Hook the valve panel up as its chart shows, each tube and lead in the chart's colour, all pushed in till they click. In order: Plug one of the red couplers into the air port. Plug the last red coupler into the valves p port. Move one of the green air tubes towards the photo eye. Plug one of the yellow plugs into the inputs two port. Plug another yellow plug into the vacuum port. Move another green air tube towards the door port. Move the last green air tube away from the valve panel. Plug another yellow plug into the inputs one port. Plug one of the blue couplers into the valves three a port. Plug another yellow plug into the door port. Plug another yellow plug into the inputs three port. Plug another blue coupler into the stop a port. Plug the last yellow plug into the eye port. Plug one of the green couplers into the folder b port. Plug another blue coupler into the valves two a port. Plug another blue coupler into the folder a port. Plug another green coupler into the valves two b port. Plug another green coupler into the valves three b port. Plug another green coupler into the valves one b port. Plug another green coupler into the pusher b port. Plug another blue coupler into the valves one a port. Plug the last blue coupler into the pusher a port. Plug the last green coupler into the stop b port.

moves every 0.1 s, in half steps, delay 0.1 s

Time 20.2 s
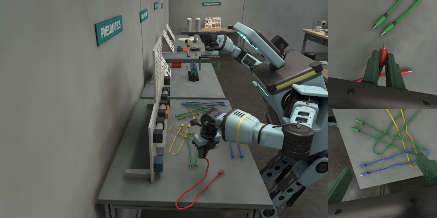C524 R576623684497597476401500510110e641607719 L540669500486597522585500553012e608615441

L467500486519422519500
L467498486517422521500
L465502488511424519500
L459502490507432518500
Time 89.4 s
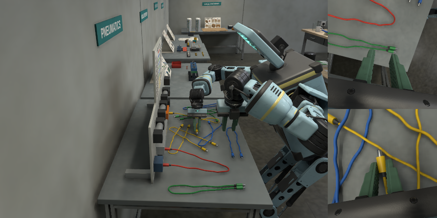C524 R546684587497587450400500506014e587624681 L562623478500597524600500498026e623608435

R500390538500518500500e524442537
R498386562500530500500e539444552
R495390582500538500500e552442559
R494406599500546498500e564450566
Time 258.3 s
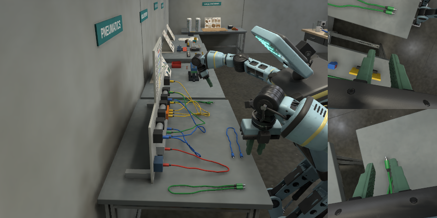C524 R586659706550587495490500401027e624605668 L574624438500597524600500499026e637605394

R500576500
R498568500
R498554500
R500538500
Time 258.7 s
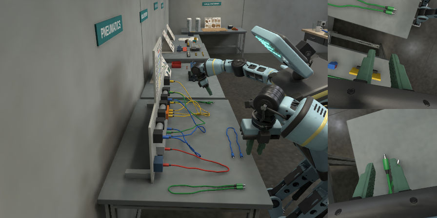C524 R586675706550586495490500401027e623613668 L574624438500597524600500499026e637605394

R500522500
R500510500
hold
R500500500
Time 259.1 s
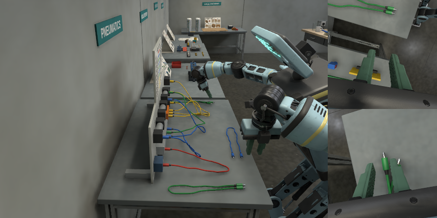C524 R586679706550587495490500401027e622616668 L574624438500597524600500499026e637605394

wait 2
R508506498500502500500
R518512497500506500500
R524522497500506500500
R522532497500506500500
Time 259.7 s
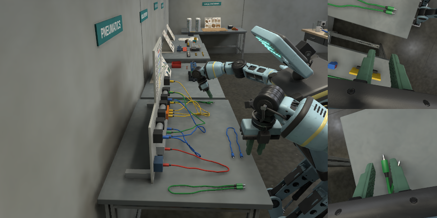C524 R588680705550587494488500401027e625616669 L574624438500597524600500499026e637605394

R514538497
R506538500
R500528500
R500516500
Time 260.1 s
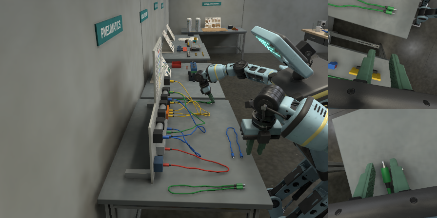C524 R591688705550586492485500401027e627618671 L574624438500597524600500499026e637605394

R500508500
hold
hold
R500502500500500500513
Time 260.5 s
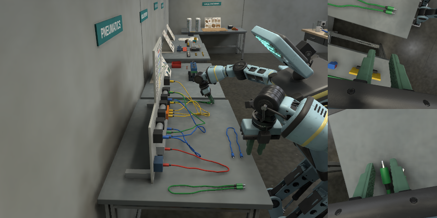C524 R591690705550587493485500401027e627619670 L574624438500597524600500499026e637605394

hold
hold
R502502502
hold
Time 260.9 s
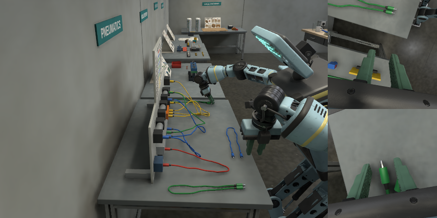C524 R591690705550587493485500401040e627619670 L574624438500597524600500499026e637605394

hold
R500502502500500500482
R494502504
R486502503
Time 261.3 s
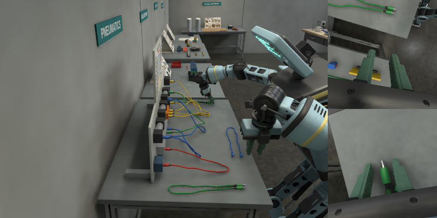C524 R591690705550587493485500401026e627619671 L574624438500597524600500498026e637605394

R480502501
R478504501500500500479
hold
hold
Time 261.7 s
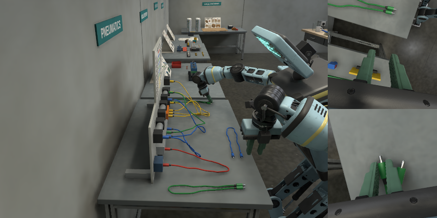C524 R588690706550586493485500401013e622622667 L574624438500597524600500499026e637605394

hold
hold
hold
R496504498500500502520
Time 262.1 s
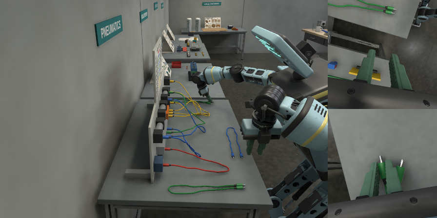C524 R587690706550586493485500401013e621622666 L574624438500597524600500499026e637605394

R496502500500500502514
R492502500
R490502499
R486504501500500500497
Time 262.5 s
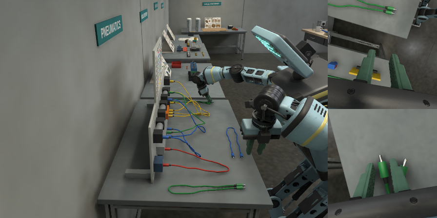C524 R586690706550587493485500401027e619623665 L574624438500597524600500499026e637605394

R486504501500500500500
R488504501
R492504500500500502477
hold
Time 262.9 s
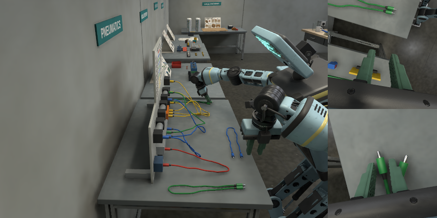C524 R585690706550586493485500401017e616626662 L574624438500597524600500499026e637605394

hold
hold
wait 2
R502494496500496504500
R506486492500490506500
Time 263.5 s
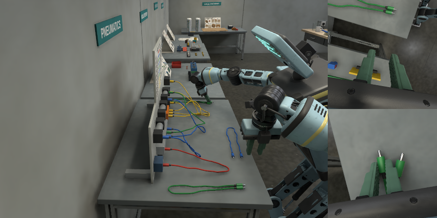C524 R585690706550586493485500401013e616626662 L574624438500597524600500499026e637605394

R513472487500486508500
R517462481501482510500
R519458477499480512500
R521456473499478512500
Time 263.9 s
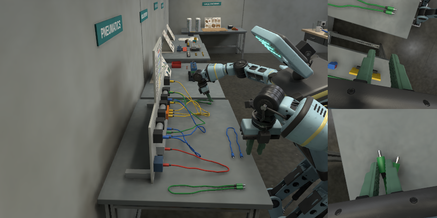C524 R587684703545589498495501400013e630615672 L574624438500597524600500499026e637605394

R524442467499470514500e588476531 Le500502500
R530428460497462518500e598490531
R535420452495458520500e599512525
R535416448493456520500
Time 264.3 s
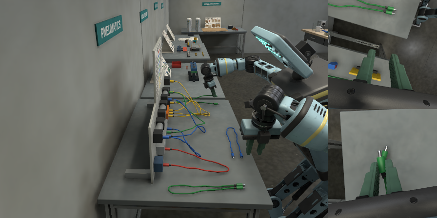C524 R592672696534594507518500402013e649611680 L574624438500597524600500499026e637605394

R527424438493454514500
R514434425494454508500
R501446412496454504500
R493456402496454502500
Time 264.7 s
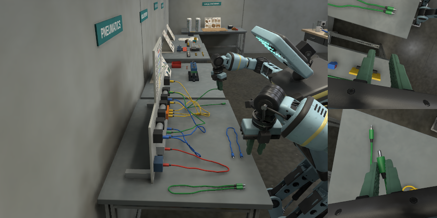C524 R598655682518598512550501413012e664615682 L574624438500597524600500499026e637605394

R488460396496454500500
R486462395498454498500
R486462395498454498500
R486462395498454500500
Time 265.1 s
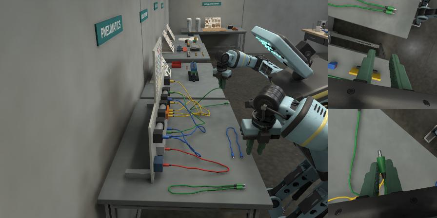C524 R595646661512598516576501435012e658610681 L574624438500597524600500499026e637605395

R486462395496454500500
R486462395496454498500
R482466397498452498500
R474472399500448500500
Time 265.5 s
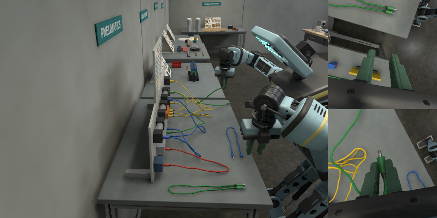C524 R593638638506598518594500465012e647601677 L574624438500597524600500499026e637605395

R463482402504446500500e427444452
R453494404508442500500e423444442
R443502409510438501500e420460436
R437506409512436501500e420472432
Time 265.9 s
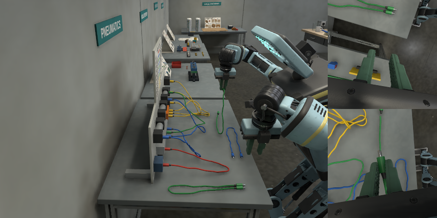C524 R583634615497597523599500511012e626588663 L574624438500597524600500499026e637605394

R437506409512436503500e428478432
R437506409510436507500e436484431
R435508411511436509500e444490435
R435506411509436510500e450494437
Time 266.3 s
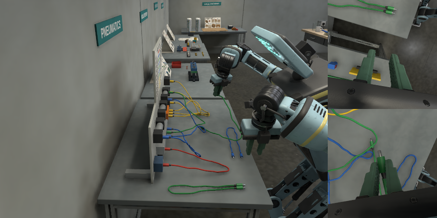C524 R571635597485595527586499551012e614585652 L574624438500597524600500499026e637605395

R434512422509438510500
R428518436507442510500
R422530460505450510500
R415542485503460512500
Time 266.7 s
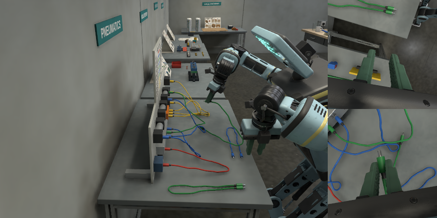C524 R557638580467592522554499584012e605585640 L574624438500597524600500499026e637605394

R408554505503466512500
R407558515503468510500
R407560519503468510500
R409560519501470510500
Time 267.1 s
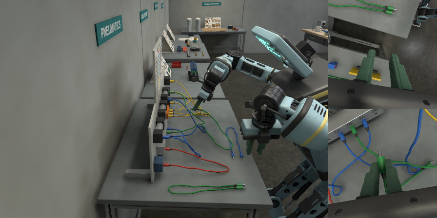C524 R538648579456589513528500596012e600594639 L574624438500597524600500499026e637605394

R419564522500476508500
R433570526500482508500e492542502
R451578529500488506500
R468580532
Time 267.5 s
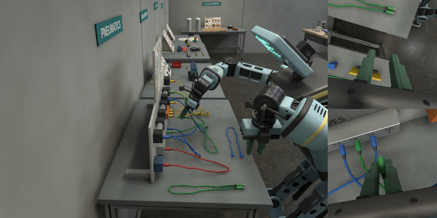C524 R521663582450586505509500600012e597605639 L574624438500597524600500499026e637605394

R482568529
R489546521
R495524510
R498510504500500500500
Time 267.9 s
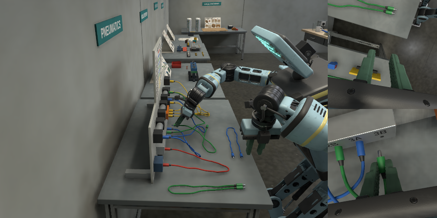C524 R516676587449586503507500600012e597613640 L574624438500597524600500499026e637605394

hold
R500500502
hold
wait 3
R498500502
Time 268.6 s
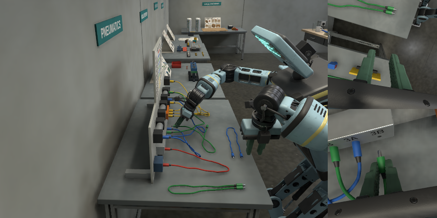C524 R516678588449586503507500600012e597614640 L574624438500597524600500499026e637605394

R486498505
R476496509500498502500
R476496507e496496492
R480500505
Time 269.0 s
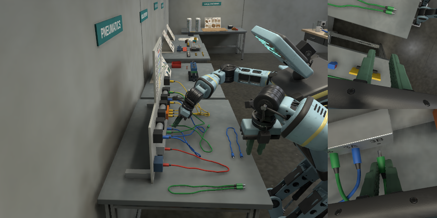C524 R513677589448585503506500600012e597614639 L574624438500597524600500499026e637605394

R482502503
R484504503
R486502503500500502500
R482500503
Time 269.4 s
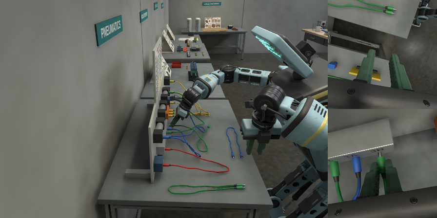C524 R509677590448585503506500600012e595614637 L574624438500597524600500499026e637605394

R476502503500500504500
R470502504500502506500
R476502503
hold
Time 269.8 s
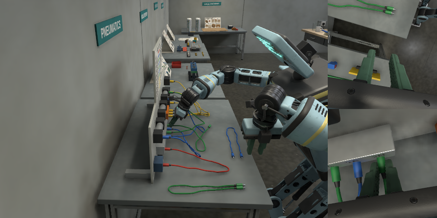C524 R507677590447585503506500600012e595615636 L575624438500597524600501498026e637605395

R478502503500500506500
hold
R480502503
R492502502500500504500
R502500502500500500500
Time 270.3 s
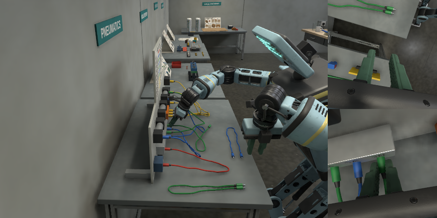C524 R507677590447585504506500600013e594615635 L574624438500597524600501499026e637605394

R504500502
hold
hold
hold
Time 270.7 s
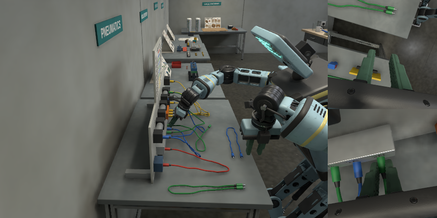C524 R507677590447585503506500600013e595615636 L574624438500597524600500499026e637605394

R504500500500500498515 L498508506502508500500
R504500500500500498514 L495520514504520500500
R506494500 L489536525506538500500
R506484502 L486552535508554500500
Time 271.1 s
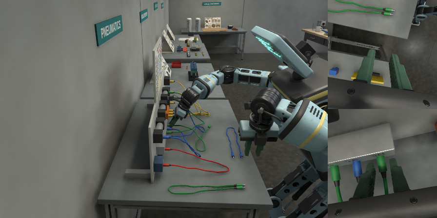C524 R508677590448585503506500600027e595615636 L573627440503596526599500488026e636605395

R508460500e506474508 L480564545510566497500
R512434499e509460510 L479570549512572495500
R516396499e515446513 L479572549512574493500
R520372501500498500500e519440515 L479574549510574491500
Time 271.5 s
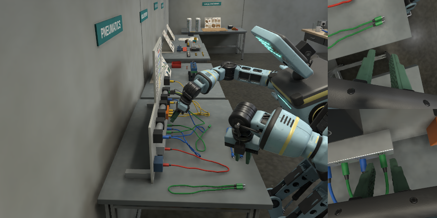C524 R510666590448585503506500600027e596610638 L569641450520594528581500441026e627606398

R526366507500492500500e523440519 L479572551510574491500
R537388516500486496500e530452528 L481574549507574490500
R548416531500476494500e541466546 L481576547505572490500
R559446545502466494500 L482580543503566490500
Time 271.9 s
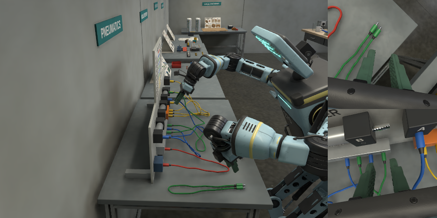C524 R517639592449586499498500600027e602598643 L564657461541589517537500407026e609608409

R571472554502456492500 L486586535502550492500e445526555
R579482560503450490500 L489582525500534496500
R581488562503450490500 L497562510500518500500
R581488562505450490500 L500538502500506500500
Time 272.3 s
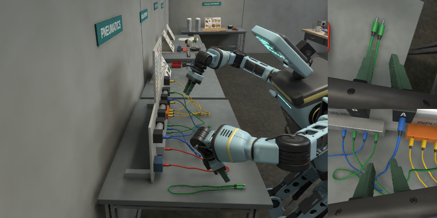C524 R533633604457589485466500594027e614597658 L561675468550587502503500400026e597614421

R583488562505448490500 L500516498
R582490564505448490500
R582490564508450492500
R581488562510450491500
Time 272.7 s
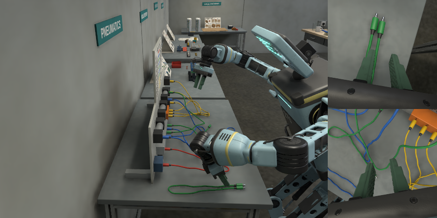C524 R553629619473592474430499571027e631602671 L561678468550587501502500400026e596616422

R581488562510448491500e556504527
R582488564510448493500e551506523
R582488564510450493500e549512521
R579490562510450493500
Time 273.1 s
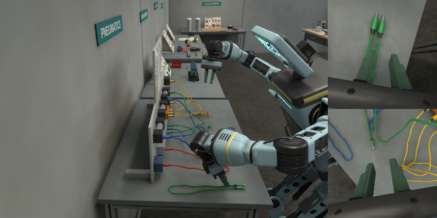C524 R568627631485595472410499544027e640603675 L561678468550587502503500400026e596616422

R571490554510456495500
R559494545508464498500
R540494532506474498500
R525496519504484498500
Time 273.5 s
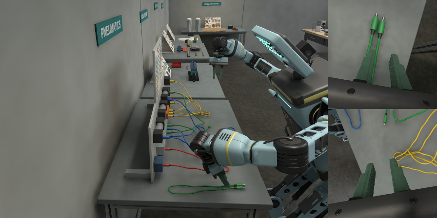C524 R583624641496597475401499515027e649606679 L562678468550587502503500400026e596616422

R511498509
R502500504502498500500
R500502500
hold
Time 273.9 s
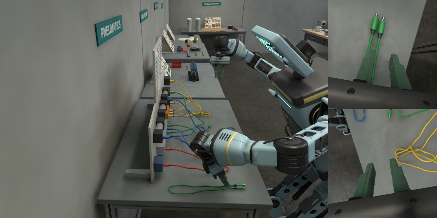C524 R585624643497597476400500510027e651606679 L561678468550587501503500400026e596616422

hold
L498504502
L498512502
L498524500
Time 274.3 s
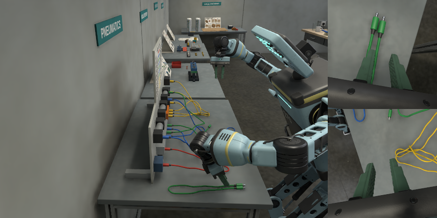C524 R585624643497597476400500510027e651606679 L561679468550587501503500400026e596616422

L500534500
L500538500
L500538500
L500528500
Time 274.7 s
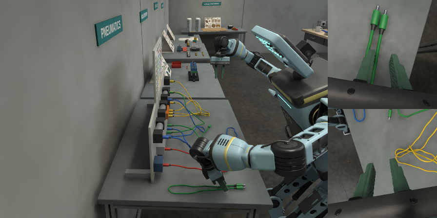C524 R585624643497597476400500510027e651606679 L561686468550587502503500400026e595619423

L500516500
L500508500
L500502502500500500518
L500502504e498494502
